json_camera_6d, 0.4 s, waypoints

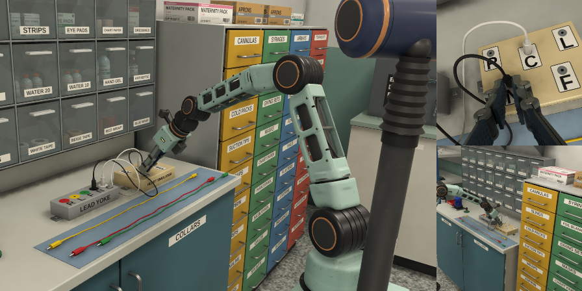R -230 67 1402, -60 62 51, 51 -20 84, 11. Base. Camera 1431, 6 -96 -29
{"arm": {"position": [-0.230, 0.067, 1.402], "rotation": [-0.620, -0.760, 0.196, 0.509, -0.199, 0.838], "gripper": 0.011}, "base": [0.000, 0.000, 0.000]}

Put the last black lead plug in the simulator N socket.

{"arm": {"position": [-0.230, 0.065, 1.400], "rotation": [-0.627, -0.754, 0.196, 0.505, -0.202, 0.839], "gripper": 0.023}, "base": [0.000, 0.000, 0.000]}
